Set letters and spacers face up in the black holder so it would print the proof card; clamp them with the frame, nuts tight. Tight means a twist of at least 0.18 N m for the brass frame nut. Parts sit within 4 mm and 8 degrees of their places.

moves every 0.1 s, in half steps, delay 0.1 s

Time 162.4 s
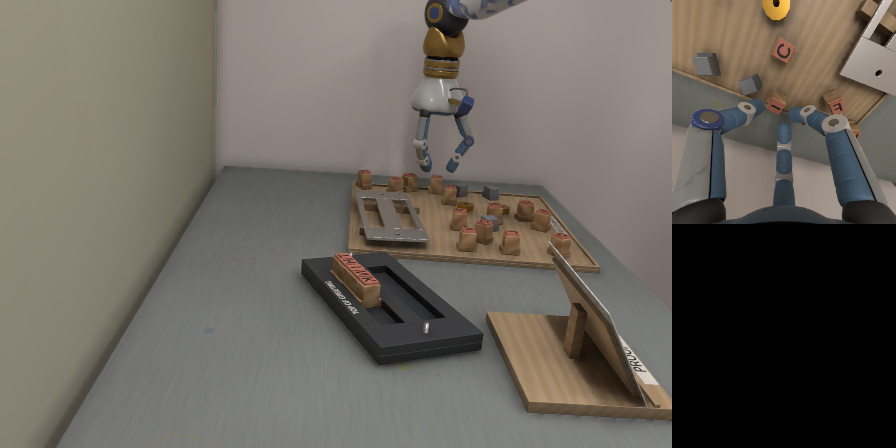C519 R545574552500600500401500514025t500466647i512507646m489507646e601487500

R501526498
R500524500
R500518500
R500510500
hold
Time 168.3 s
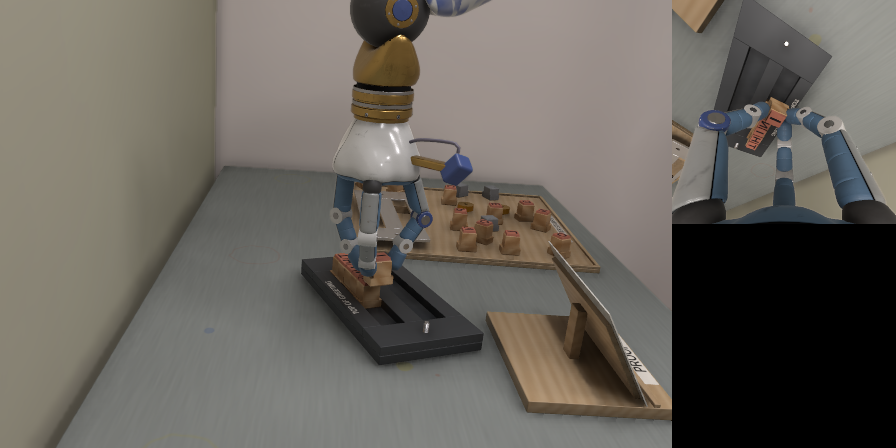C519 R511569421499600500407499464014t500473646i508505646m492505647e587480440

R499522502
R500526500
R500528500
R500526500
R499520502
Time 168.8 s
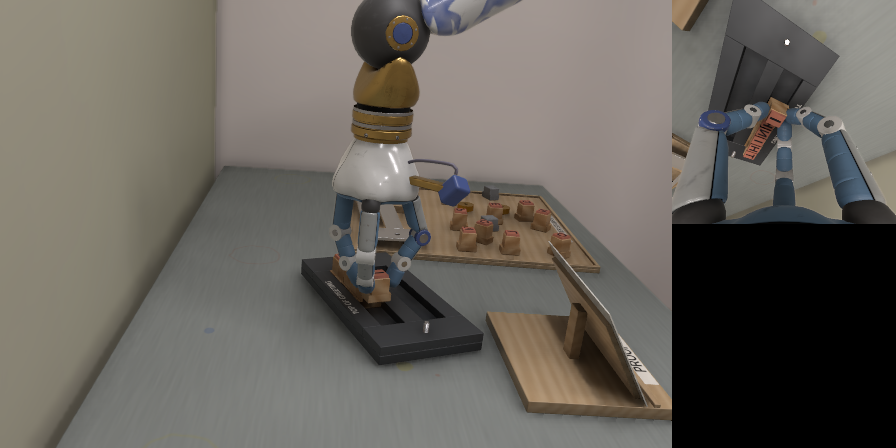C519 R511576421499600500406499465014t500473646i508505646m492505647e585483440

R499514504
R499508504
R499504504
R501500503
hold
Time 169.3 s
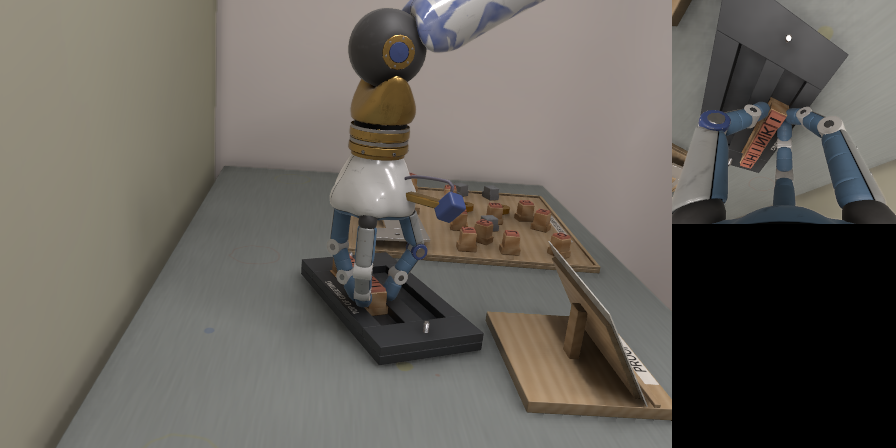C519 R511579422499600500406499465014t500473646i508505646m493505647e584484440

hold
Rt500493500i504502500m496503500
Rt500488500i507504500m493504500
Rt500484499i508505499m492505499
Rt500494500i505503500m495503500
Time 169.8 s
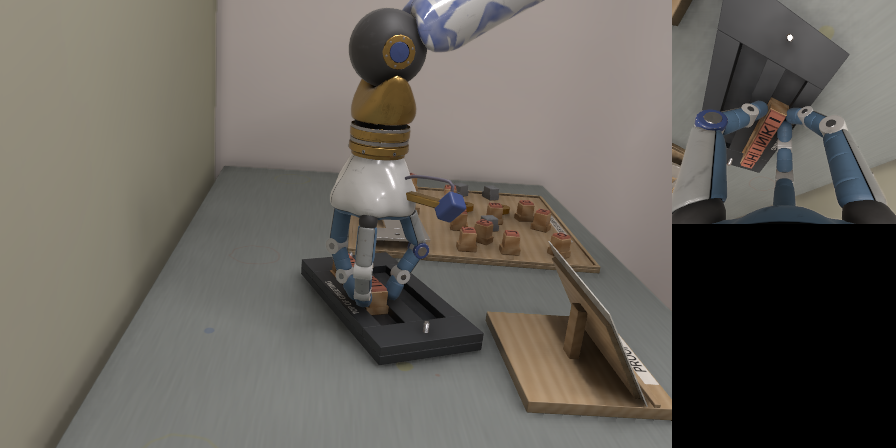C519 R511579422499600500406499465025t500465646i512507646m489508646e585484440

Rt500502500i500500501m500499500
Rt500507501i497498501m502498501
hold
hold
Rm501499500
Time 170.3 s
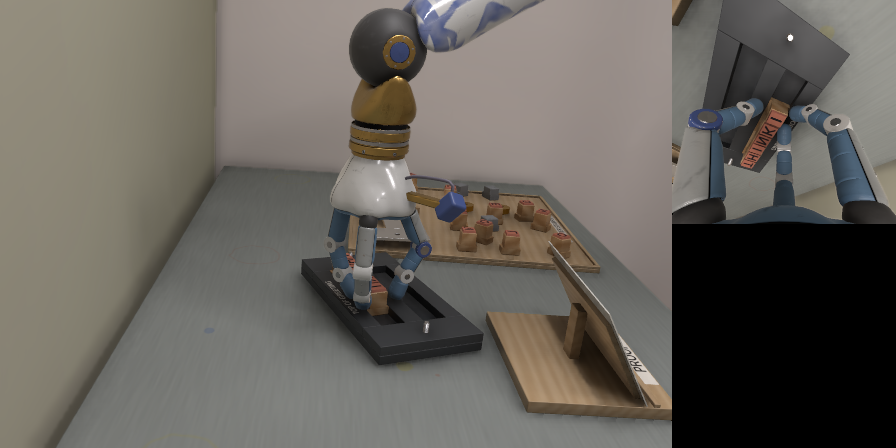C519 R511579422499600500406499465026t500466647i513507646m488508647e585484440

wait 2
R500496500
R500492500
R500480500
R501472503500502500500
R511470511500508500500
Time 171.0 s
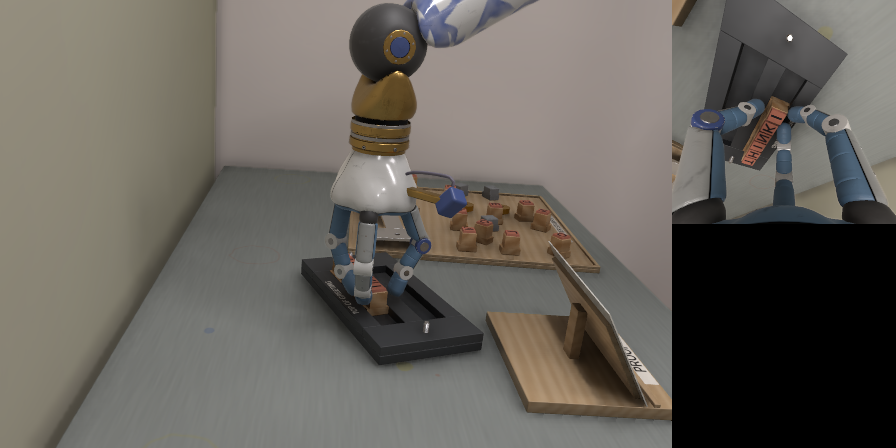C519 R511576422498600500406498465025t500466647i512507646m488507647e585482440

R522474526500516500500
R544484550500534500500
R564492576501550498500
R581496593501562498500
R586498597501566498500
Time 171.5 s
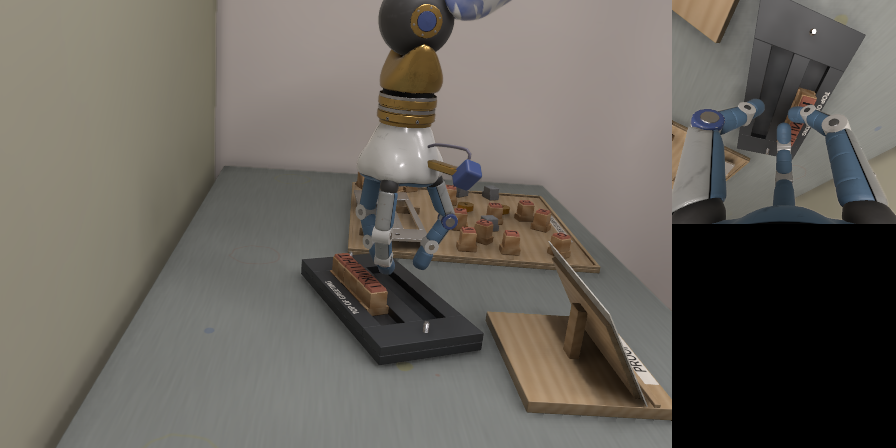C519 R522571435498600500400498493025t500466647i512507646m488507647e595468445

R588498598499566497500
R590498599499566497500
R590498599501566498500
R588500598501566498500
R586500597501566498500
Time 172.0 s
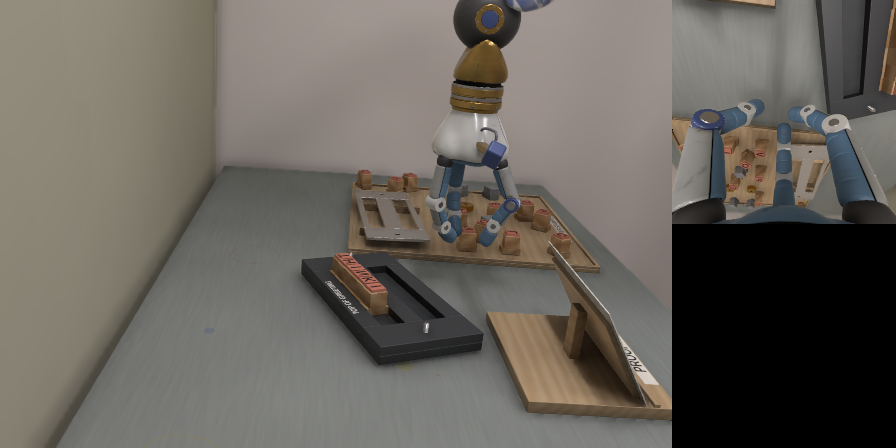C519 R545571461499600500414499552025t500466647i512507646m488507647e609456453

R587500600499566497500
R588498598499566497500
R588498598501568498500
R586500597501566496500
R583500594501564496500
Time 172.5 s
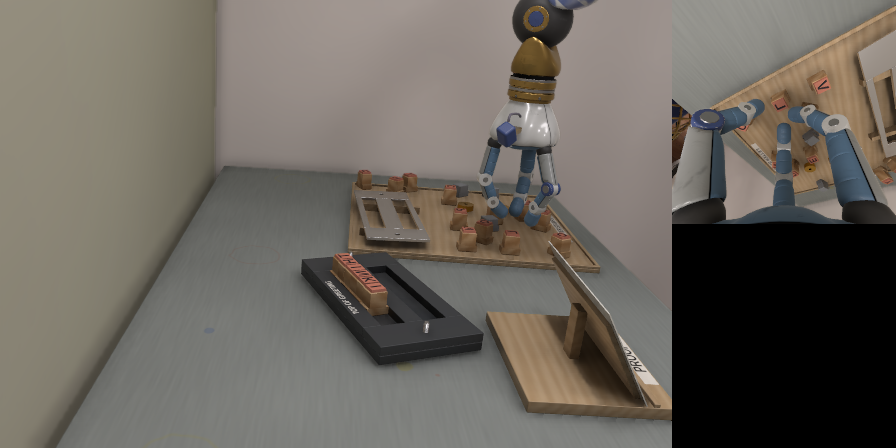C519 R568571487499600499460500592025t500466647i512507646m488507647e619451459

R573502586501556498500
R564504571501548498500
R544506550501534498500
R527506530501522498500
R514504514
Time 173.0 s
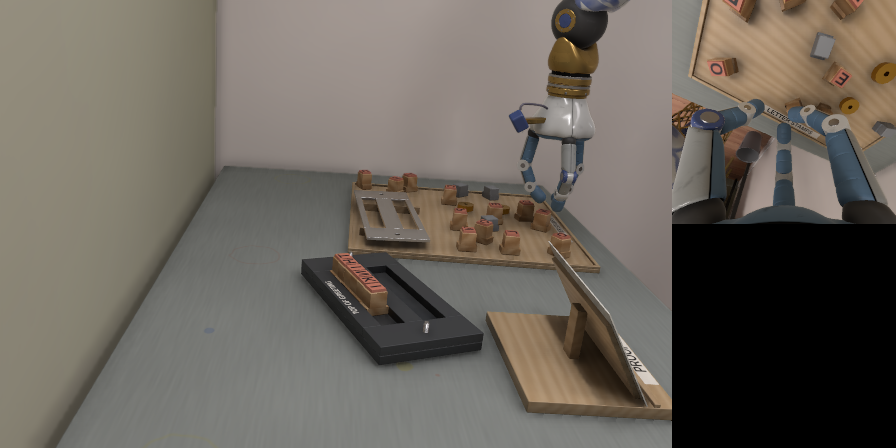C519 R584572506500600499502501600025t500466647i512507646m488507647e622451465

R504502506
R499500502502500501500
hold
hold
R500500500
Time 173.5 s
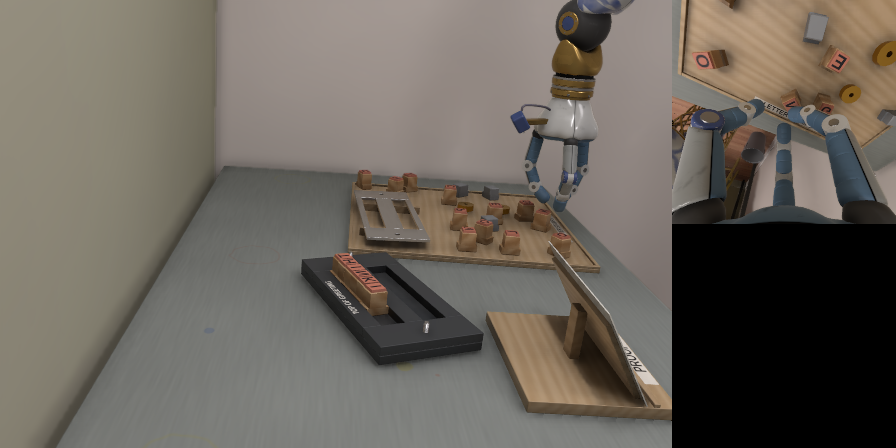C519 R585573507500600500505500600025t500466647i512507646m488507647e622451465

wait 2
Rt500514501i509505499
hold
Rt500515500i509506500
Rt500511499i512507501
Rt500507499
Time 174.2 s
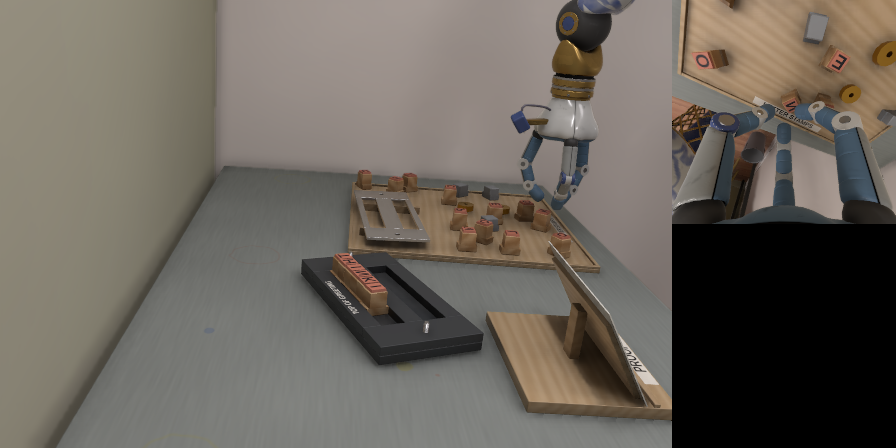C519 R585573507500600500505500600022t500483647i522513646m488507647e622451465

hold
hold
hold
hold
R500502500500502500500
R499506497500504500500
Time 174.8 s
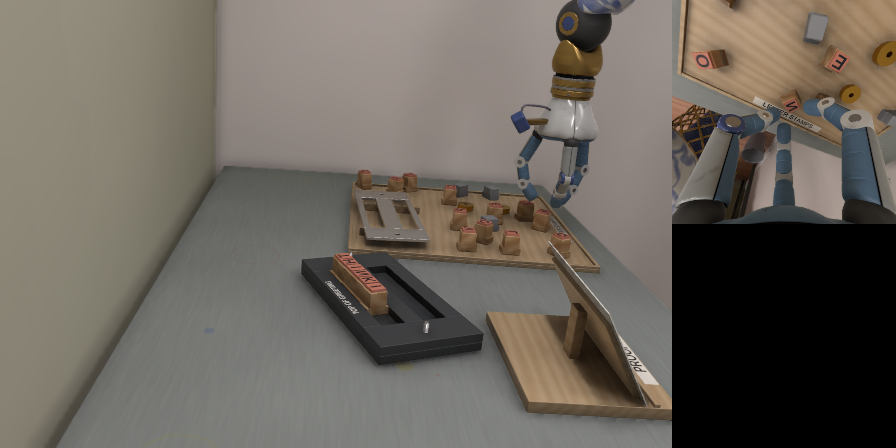C519 R585573507500600500505500600024t500486647i529517647m488507647e621451465

R499516497500506500500
R500524500
R500526500
R500524500500502500500
R501516498
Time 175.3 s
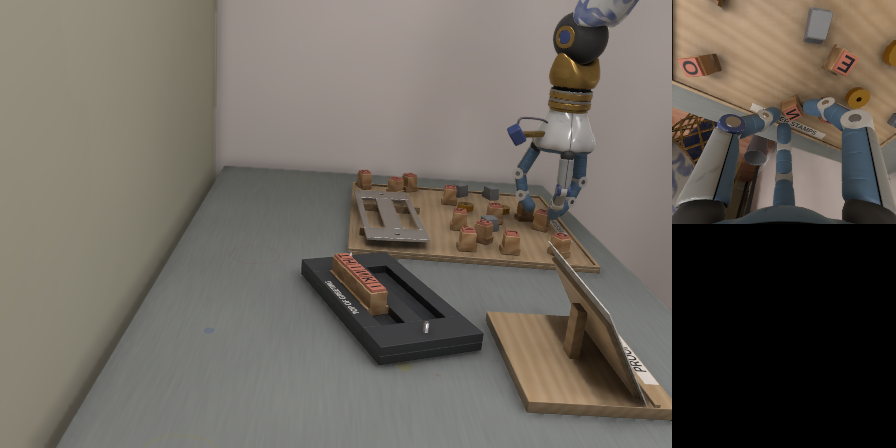C519 R585579507500600500508500600024t500486647i529517647m488507647e618453467

R500510500
hold
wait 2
Rt500504500i494496500m503498500
hold
Rt500503500
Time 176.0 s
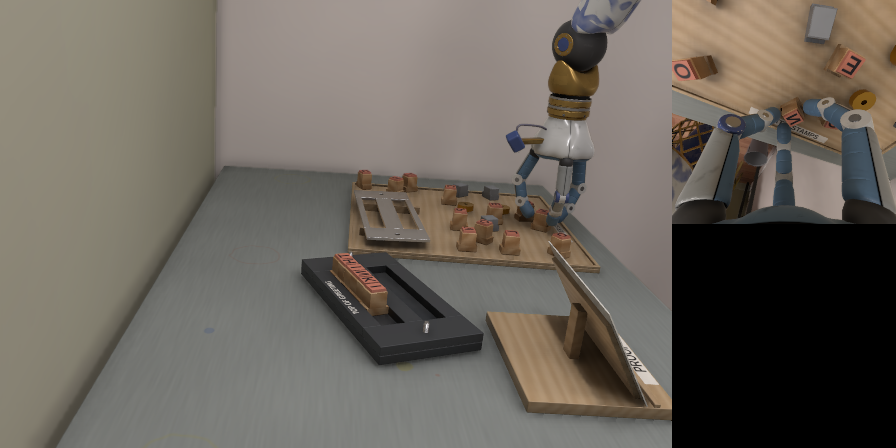C519 R585580507500600500509500600021t500488647i527515647m489506647e617454467

hold
Rt500501499i496498499
Rt500502499i494497499
Rt500503499i493496499m502500500
Rt500503499i492496498m503500500
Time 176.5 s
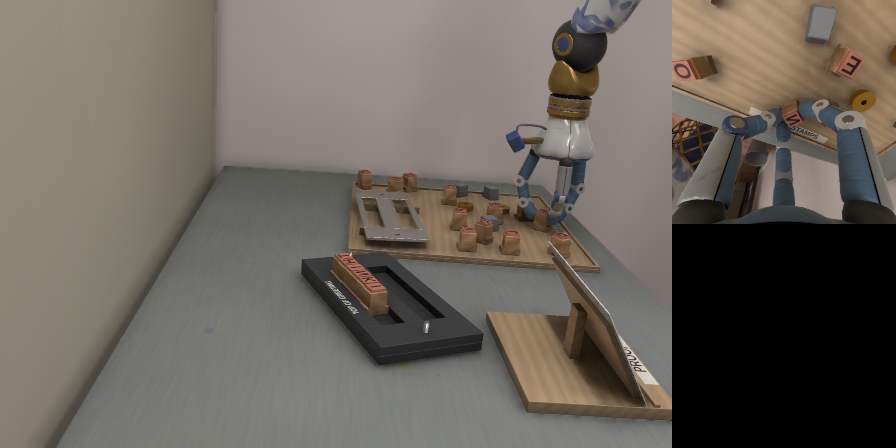C519 R585580507500600500509500600016t500490647i524514647m490505647e617454467

Ri492495497m504500499
Rt500503498i492495496m505500498
hold
hold
R500494500
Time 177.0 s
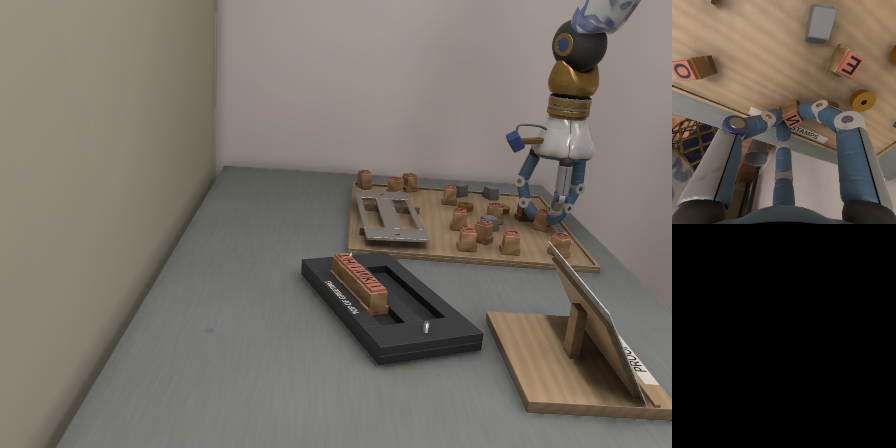C519 R585580507500600500509500600015t500490646i523514647m491505647e617454467

R500486500
R500472500
R499458497
R492454488500496500500
R482460475501492498500
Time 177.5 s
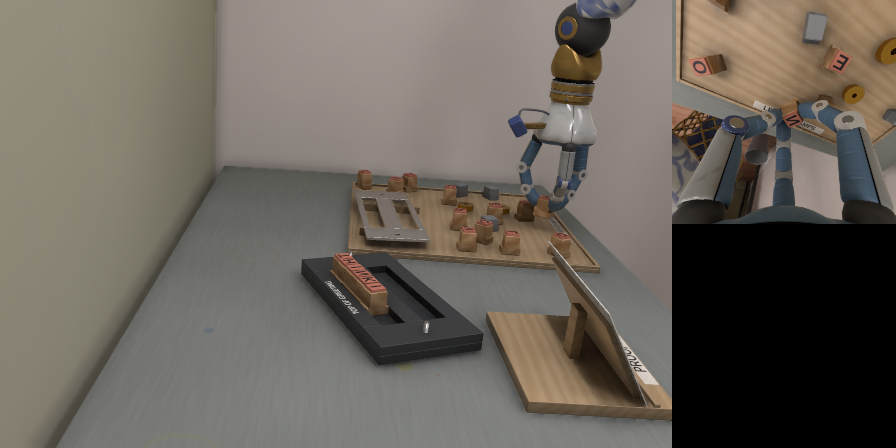C519 R585572506499600500508500600015t500490646i523514647m491505647e622450464

R459474451501484498500
R440488424498474499500
R428496406498470499500
R424500400500468500500
R421500397500466500500
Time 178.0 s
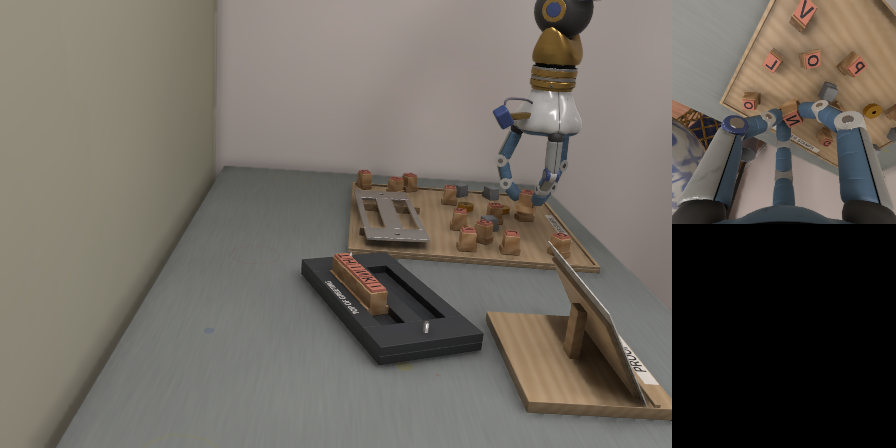C519 R569568486501600501485500599015t500490646i523514647m491505647e620450456

R421500397499466502500
R421500397497466501500
R420500399497466501500
R421500397499466502500
R421500397499468502500
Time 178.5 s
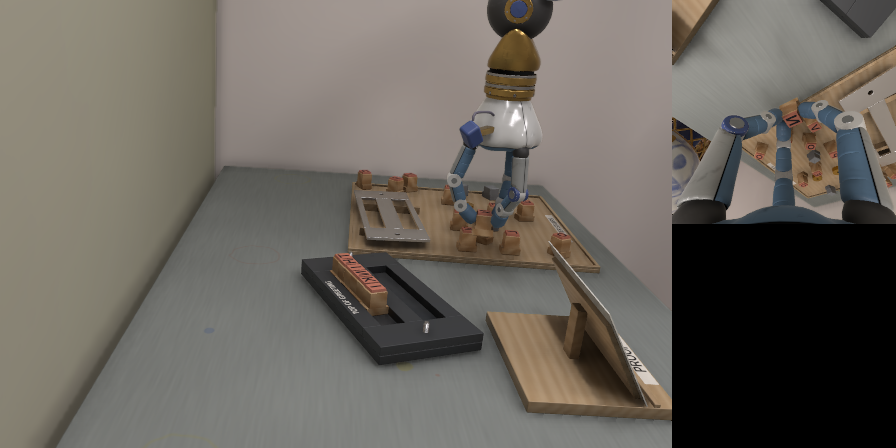C519 R548568458501600501456500590015t500490646i523514647m491505647e611455447

R421500397499468502500
R420500399497466501500
R422500399497466501500
R423500402499468502500
R432502412499472502500
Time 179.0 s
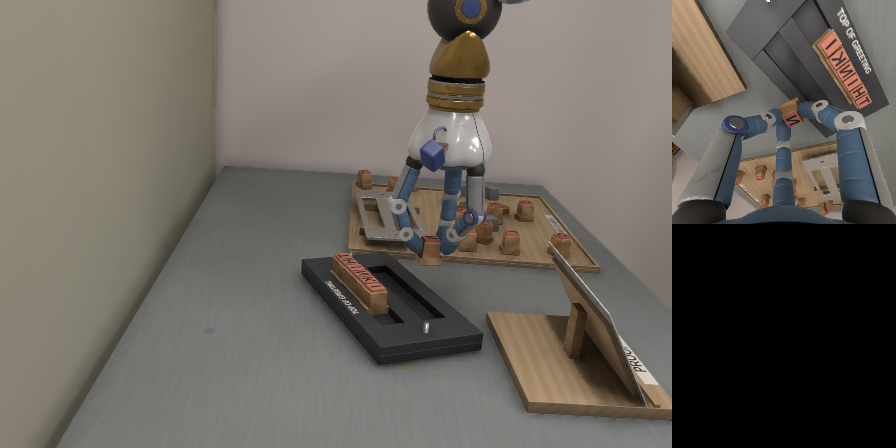C519 R528568431501600500431500572015t500490646i523514647m491505647e598466437

R443504427499476502500
R459504451499482502500
R473502470499488502500
R489502485
R498502495
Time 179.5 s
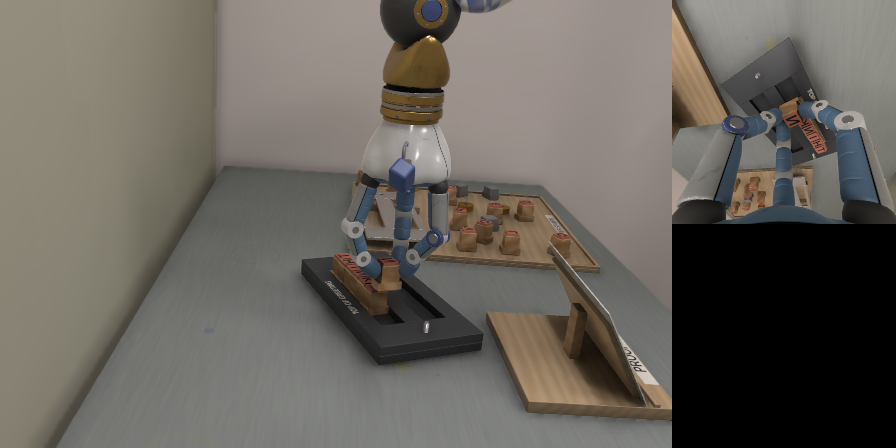C519 R518569419500600501421500562015t500490646i523514647m491505647e592475432

hold
R499498502
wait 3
R500500500500498500500
R500500500502496501500
R500506500504496500500
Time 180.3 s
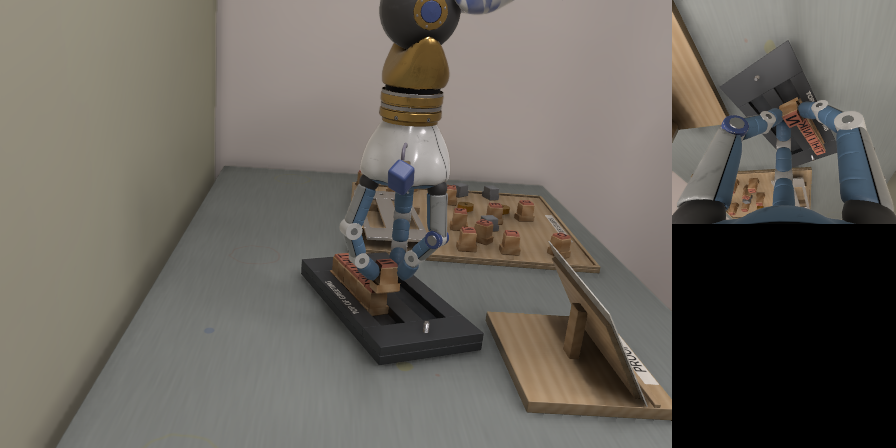C519 R518569419500600501421500561015t500490646i523514647m491505647e592475432

R500512500504496500500
R499522502
R501526503
R500528500
R500524500
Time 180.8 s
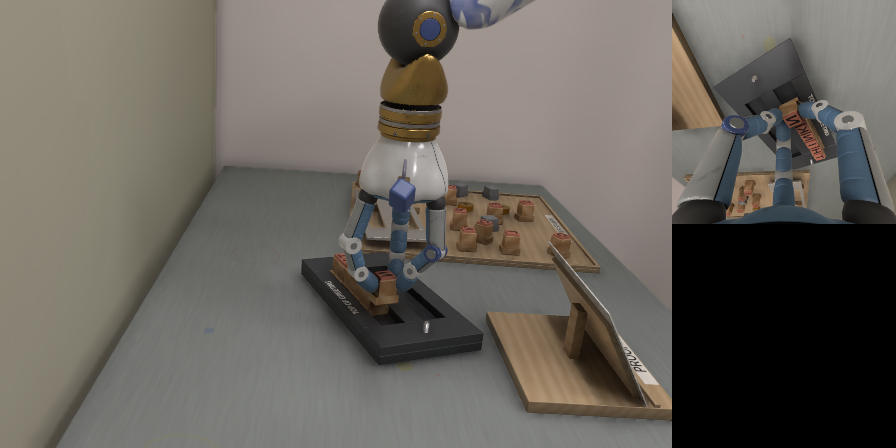C519 R518574419500600503420498559015t500490646i523514647m491505647e590477431

R499520502
R499514504
R499508504t500500501i500499500m500501500
R499502504
Rm501502499
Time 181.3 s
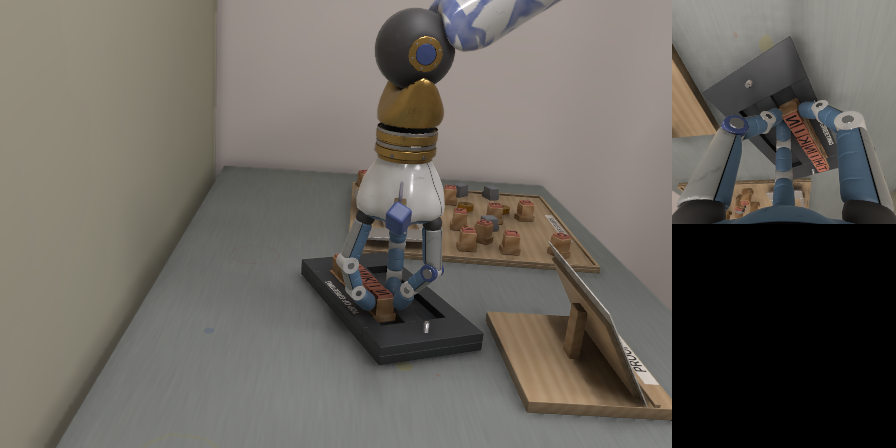C519 R518578419500600503420498559016t500489647i524514647m491504647e589479431

Rt500501500i498498500m502502499
Rt500502499i496497499m503502499
Rt500503498i495497498
hold
hold
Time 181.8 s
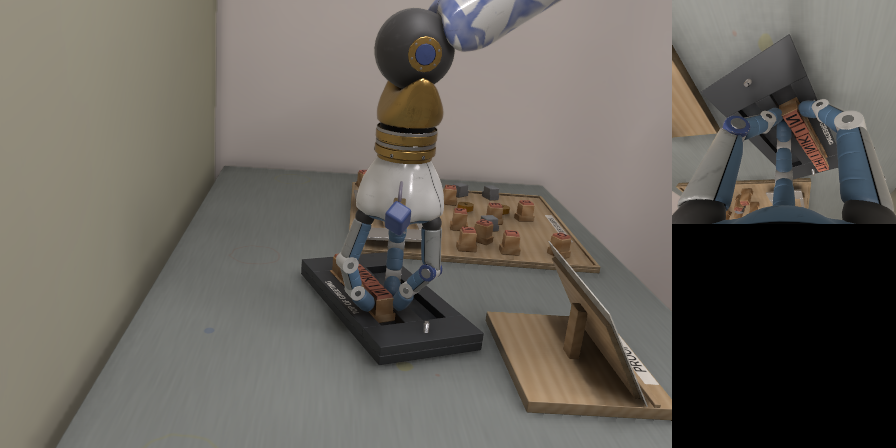C519 R518578419500600503420498559016t500490647i524514647m491505646e589479431

Rt500495500i506503500m498501500
Rt500491500i510506500m496502500
Rt500489500i512507500m495503500
Rt500496500i505503500m497502500
Rt500503500i499499500m500500501
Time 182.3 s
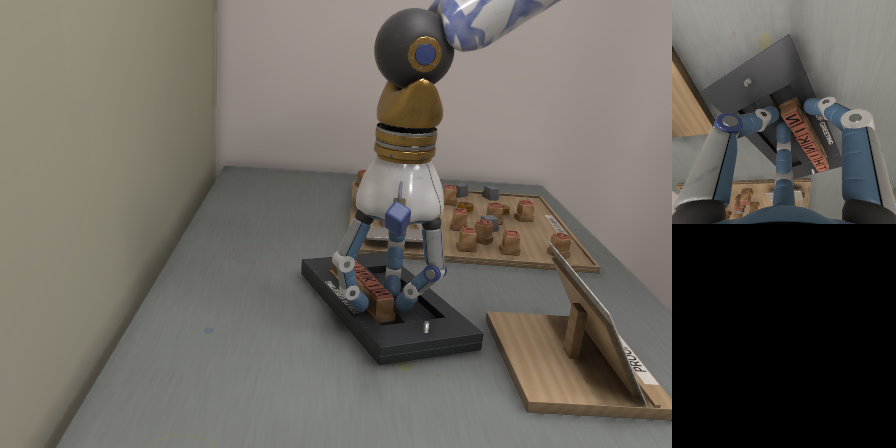C519 R518578420500600503420498559032t500481646i534519647m488507646e589479431

Ri495497500m501499500
Rt500504500i496498500
hold
hold
hold
R502496501
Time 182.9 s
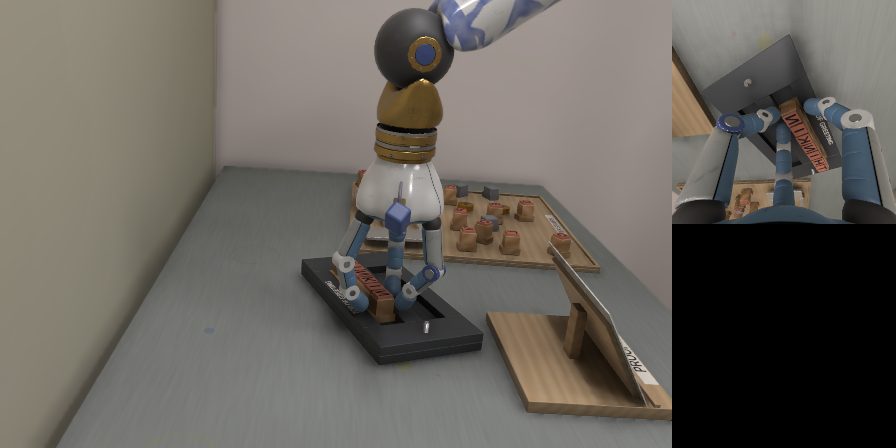C519 R518578420500600503420498559025t500486646i530517647m488506646e589479431

R502492501
R500482500
R501474503500502500500
R511472515500510500500
R523476535500522500500
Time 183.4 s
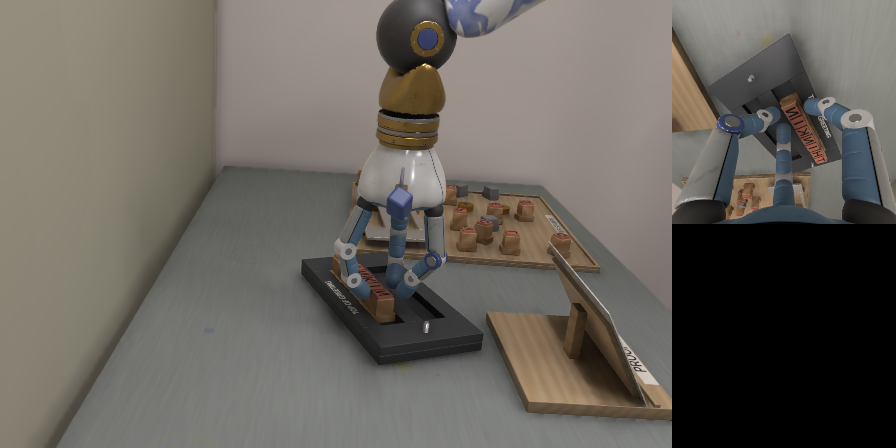C519 R519573421500600503421498562025t500486646i530517647m488506646e591476432

R541484564499542502500
R558492592499562502500
R571498608499572502500
R575500614500576500500
R575498614500576500500
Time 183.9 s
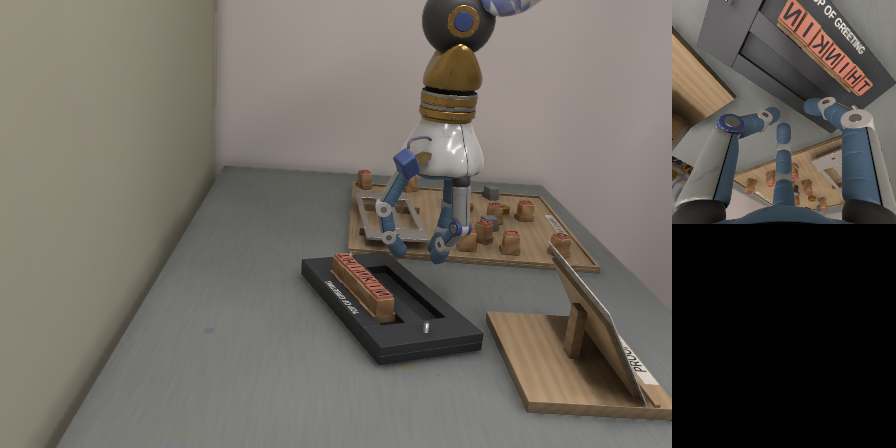C519 R534572444499600502464498593025t500486646i530517647m488506646e601463439

R575498614500576500500
R575500614500576500500
R575500614500576500500
R575498614499576497500
R575498614499576497500
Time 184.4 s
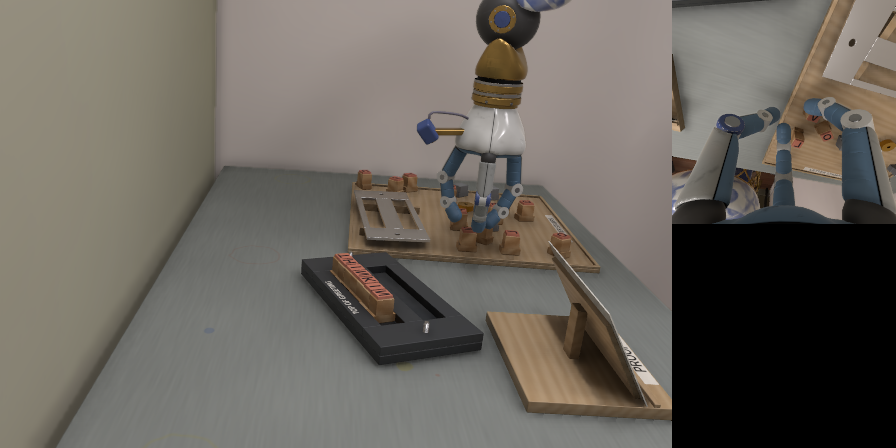C519 R553571475499600501533500594025t500486646i530517647m488506646e610456448

R575500614500576500500
R575500614500576500500
R573500614501576498500
R570500610501574498500
R565502600501566498500
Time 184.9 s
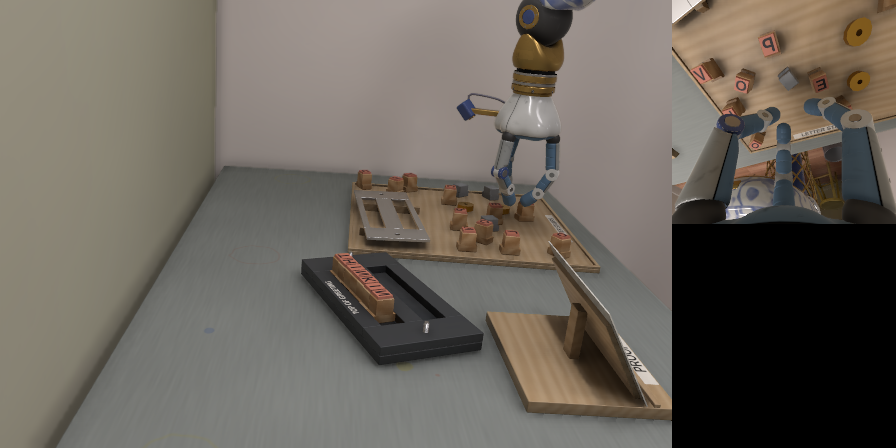C519 R573571505499600500586501550025t500486646i530517647m488506646e612455458

R556502585501556498500
R539504563501542498500
R525506540502526501500
R512506518502512501500
R504502506
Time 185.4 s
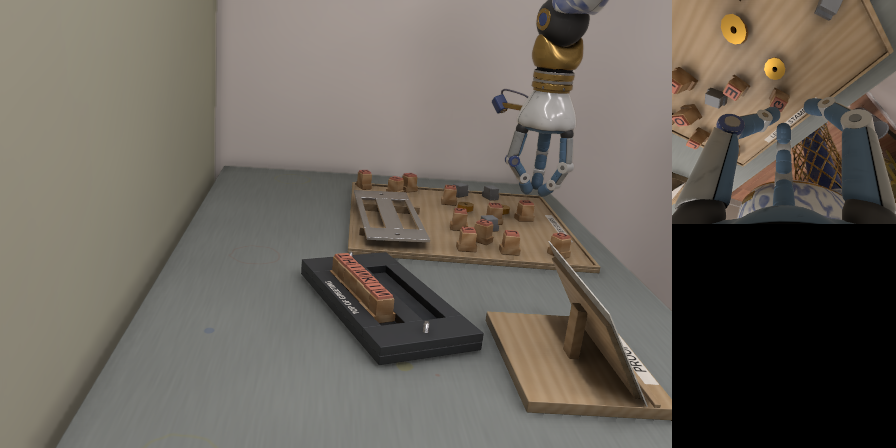C519 R582573520499600500598501519025t500486646i530517647m488506646e610457465

R499500502501500498500
R500500500
hold
hold
R500500500
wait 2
Rt500486500i492495502
hold
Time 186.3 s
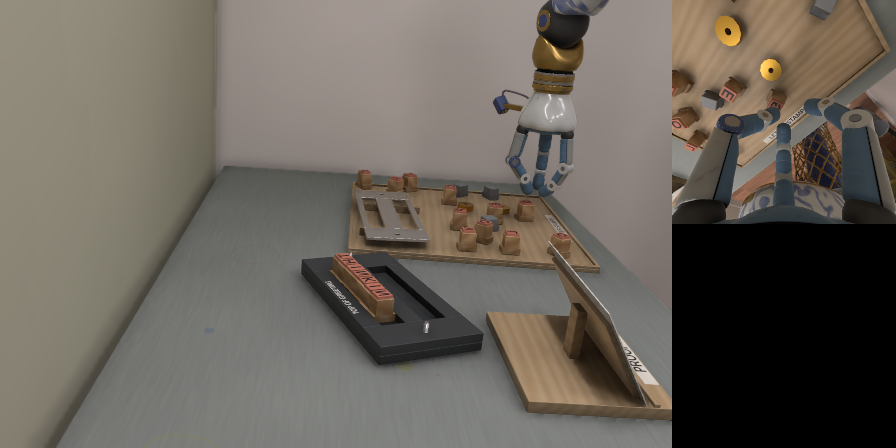C519 R582573520500600500598500519025t500486646i530517647m488506646e609458464

Rt500485500i491495501
Rt500490500i488493498
Ri489494498
hold
hold
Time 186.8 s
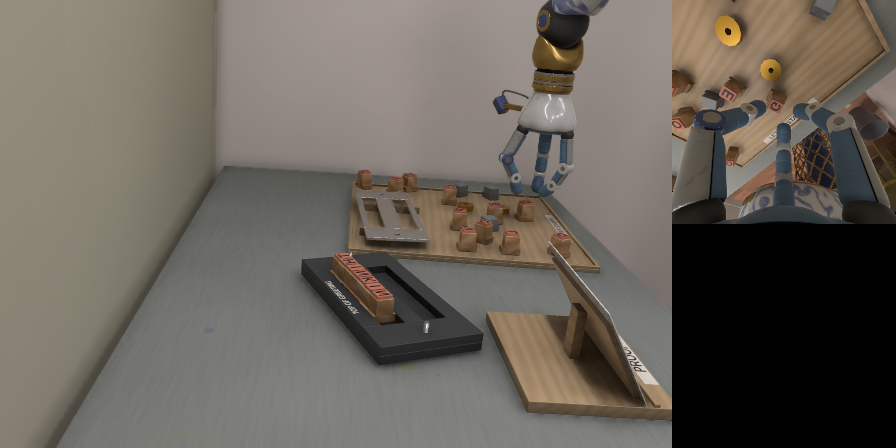C519 R582573520500600500598500519026t500467647i515508647m488506646e609458464

hold
hold
R500502500
R500506500500498500500
R499516502
R499524502500498500500
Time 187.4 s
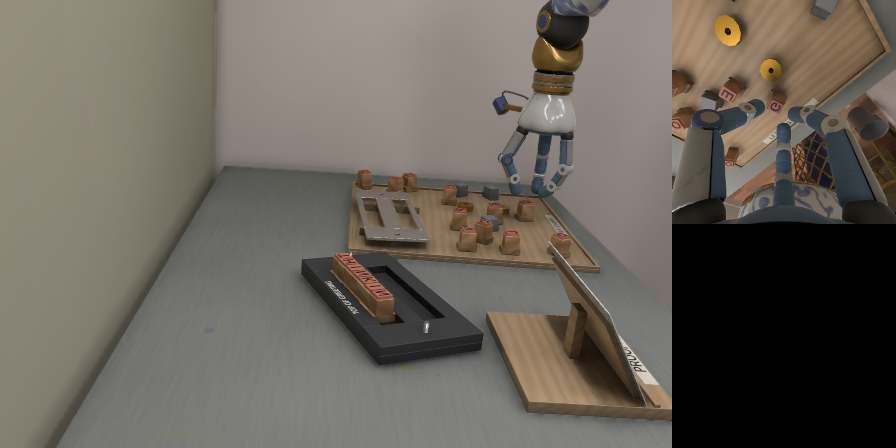C519 R582574520500600500598500520024t500467647i512507647m488506646e608458465

R498526499
R500524500
R500518500
R500510500
hold
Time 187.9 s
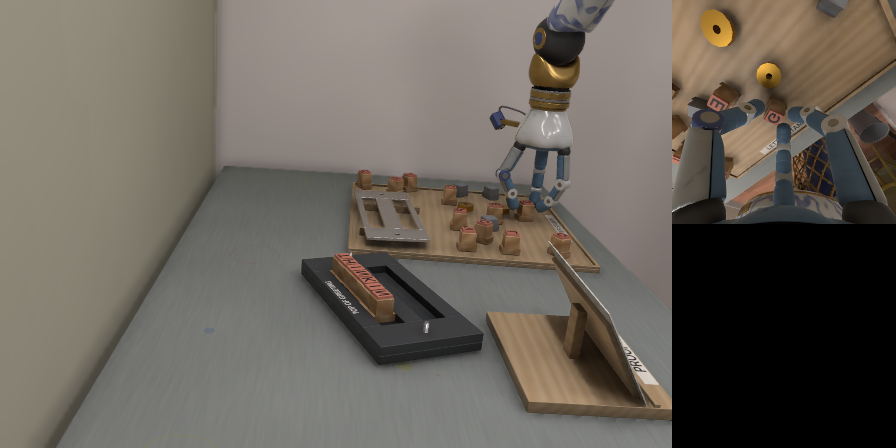C519 R582580520500600500598500520024t500467647i512507647m488506646e606461467

hold
hold
Rt500507500i496498500m503498500
hold
Rm503499500
Rt500503500
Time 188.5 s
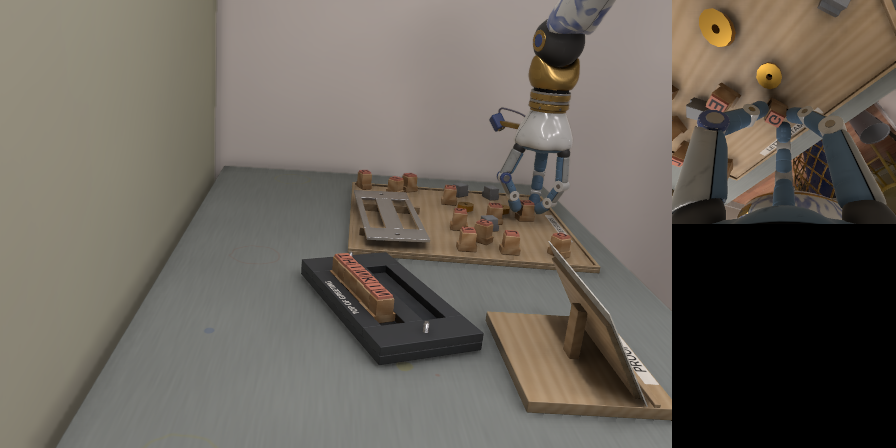C519 R582580520500600500598500520018t500472647i509506647m490506647e606461467

Rt500504499i498498499m503499500
Rt500505499m504498500
Rt500506498i497496498m504497499
Rt500507498i497495497m504496499
Rm502495498
Rt500507497i497494496m501495497
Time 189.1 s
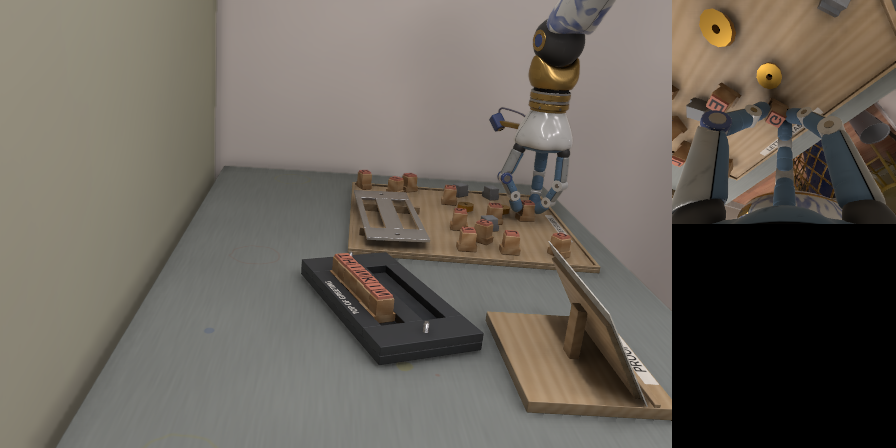C519 R582580520500600500598500520014t500473647i509505647m493506647e606461467

hold
hold
R500494500
R500486500
R500468500
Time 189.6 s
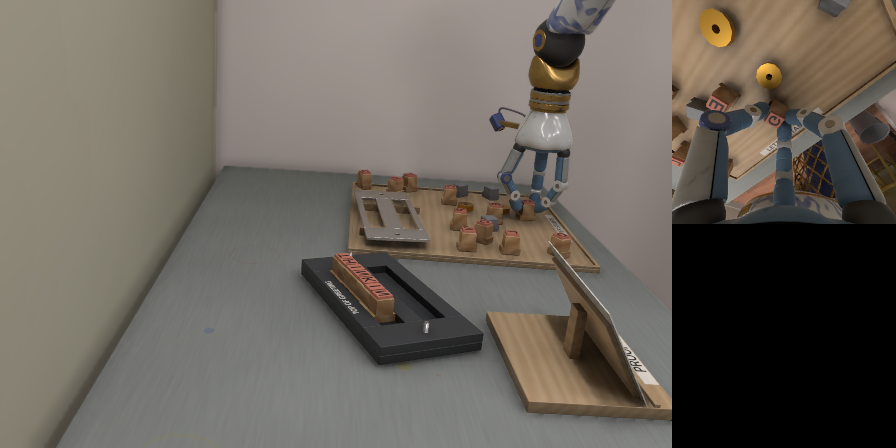C519 R582579520500600500598500520014t500473646i508505645m492505646e606460467

R499454497500498500500
R491454485500488500500
R480462468500472500500
R462476439500446500500
R446490414498424499500
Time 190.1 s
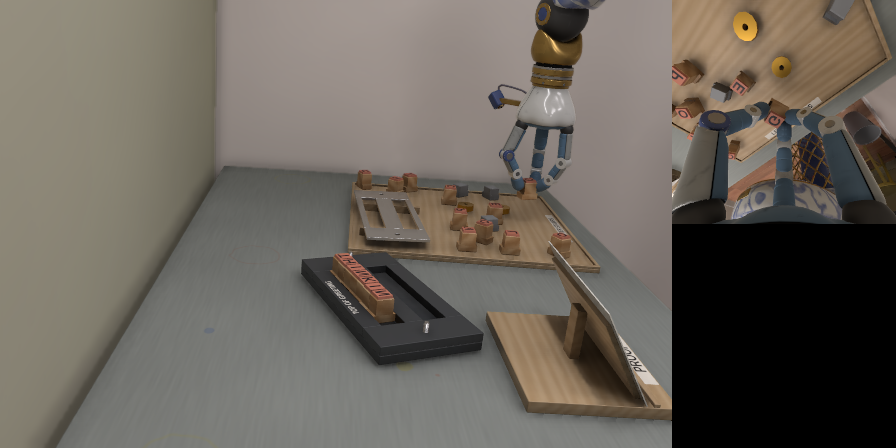C519 R579569516500600500594500534014t500473646i508505645m492505646e613455461

R435498398498410499500
R431500392500404500500
R430500390499402502500
R431500388497402501500
R430500390497402501500
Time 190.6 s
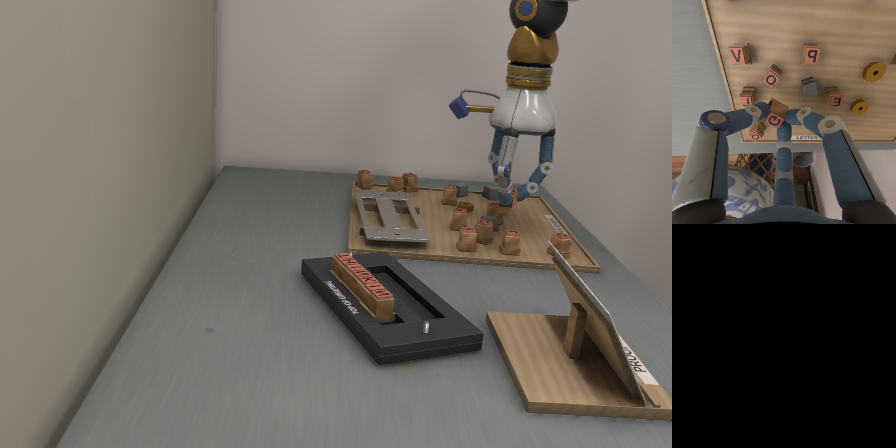C519 R562568488500600501537499593014t500473646i508505645m492505646e613454453

R430500390497402501500
R432500391498402499500
R432500391498402499500
R430500390497402501500
R430500390497402501500
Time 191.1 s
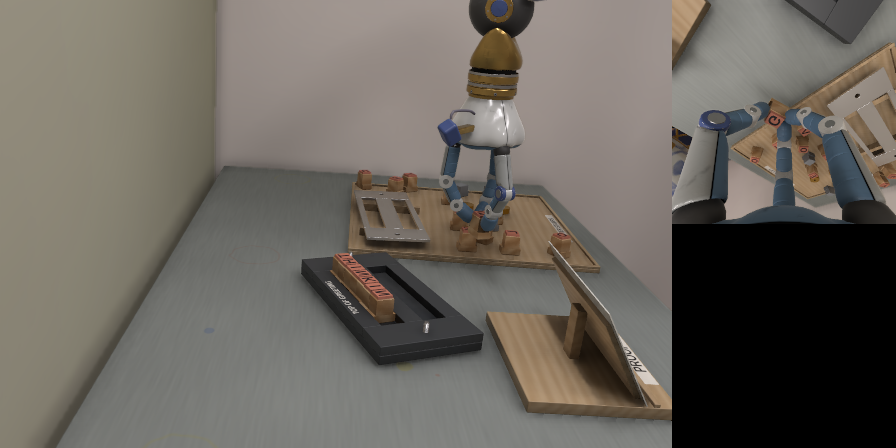C519 R544568458501600500449500586014t500473646i508505645m492505646e607458446

R430500390497402501500
R430500390497402501500
R432500391497404501500
R433500393497406501500
R439502404499414502500
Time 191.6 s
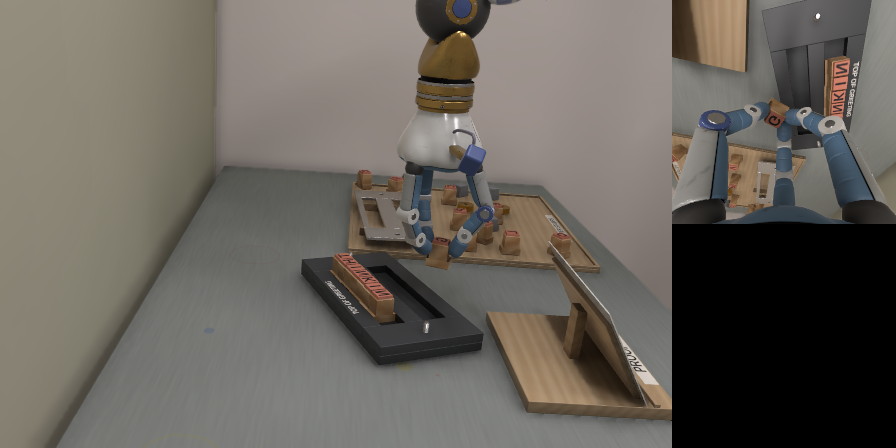C519 R526568429501600500401501514014t500473646i508505645m492505646e595470440

R449502419499426504500
R463504442497448503500
R478504463497468501500
R490502483500484500500
R496502494
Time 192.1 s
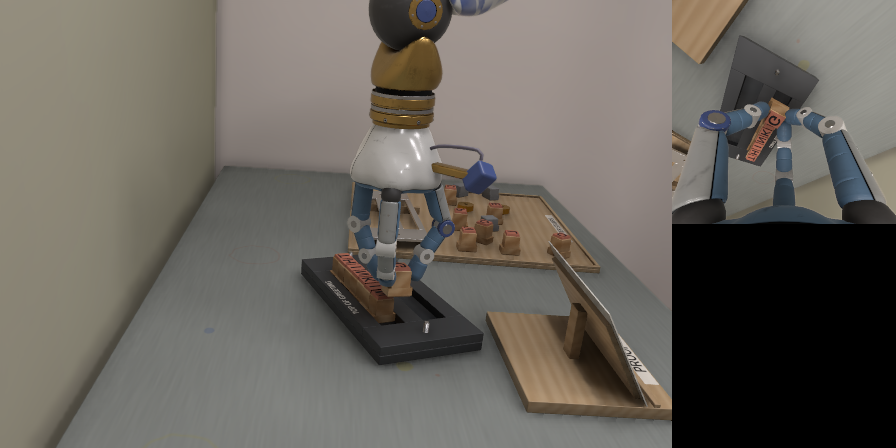C519 R515569412501600500407501464014t500473646i508505645m492505646e588479436

R498500499499500502500
hold
hold
hold
hold
R499500502503498499500
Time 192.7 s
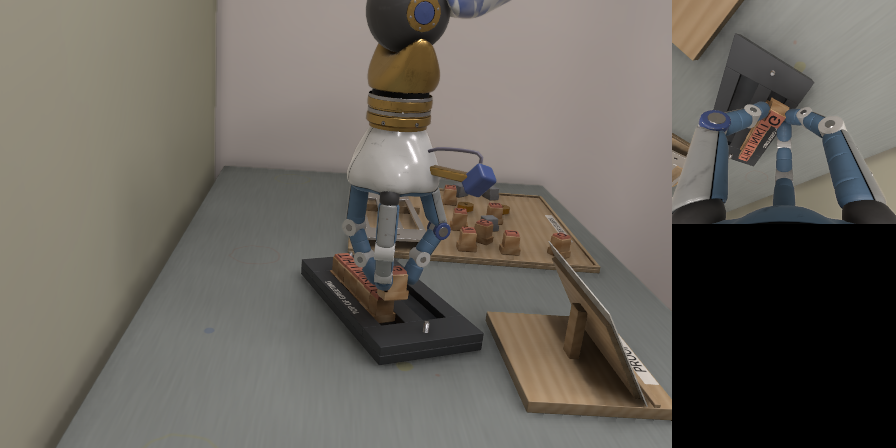C519 R515569412500600500407500463014t500473646i508505645m492505646e588479436

R499500502505496498500
R499506502505496498500
R499512502505496498500
R499520502
R500524500
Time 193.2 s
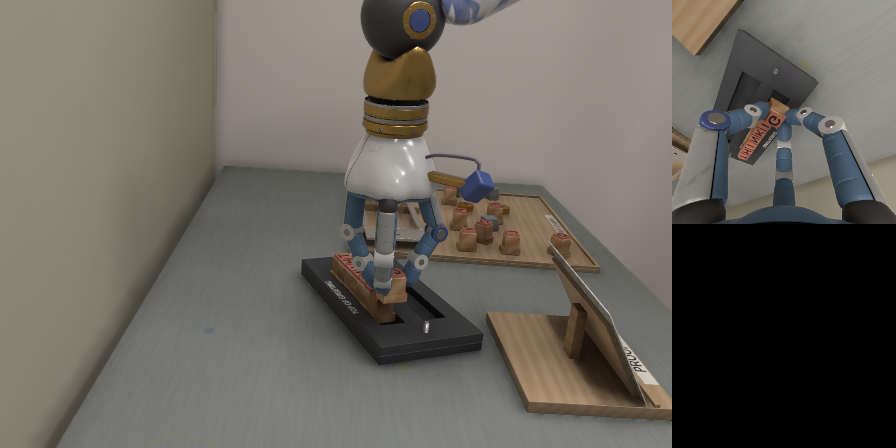C519 R515572413502600504408503460014t500473646i508505645m492505646e587482434

R500526500502500501500
R500524500
R501520498500500500500
R500516500
R500510500
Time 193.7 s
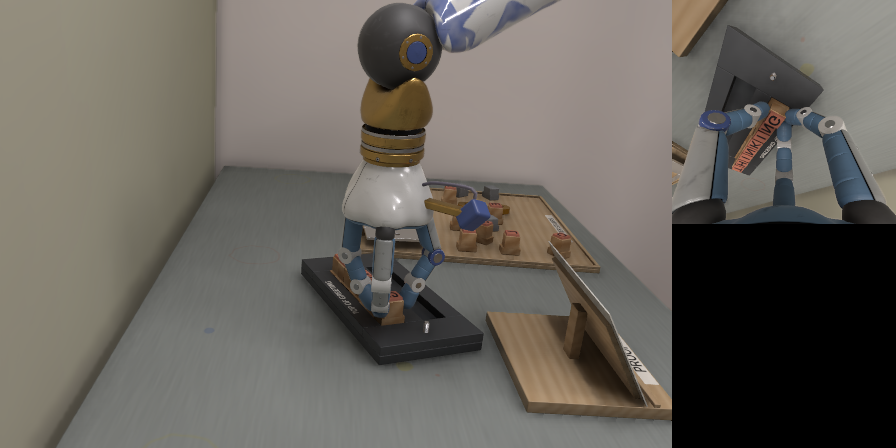C519 R515578413502600505408503460014t500473646i508505645m492505646e585485433

hold
hold
hold
hold
Rt500488500i505503500m495503500
Rt500483499i508505500m492505500
